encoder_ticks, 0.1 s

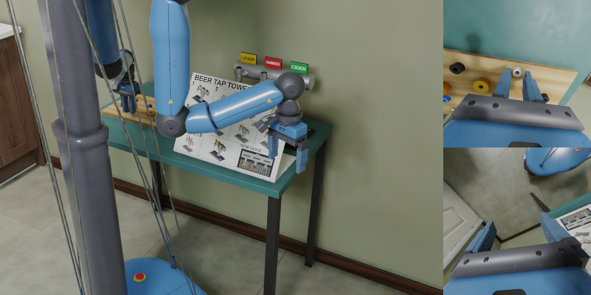R joints 41 -10 125 0 -113 -42, 290 -401 231, 1 -1 -100, 0 100 -1, 94. L joints 51 4 76 0 -80 -31, 313 504 47, -1 0 -100, -34 94 0, 28. Torso joints 815. Base. Camera -616 -1202 969, 55 66 -50, 76 -64 -1
2520,1930,3469,2048,757,1576,94,2626,2099,2910,2044,1132,1699,28,815,0,0,2048

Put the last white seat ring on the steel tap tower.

2520,1930,3469,2048,757,1576,94,2626,2107,2873,2044,1162,1699,0,815,0,0,2048
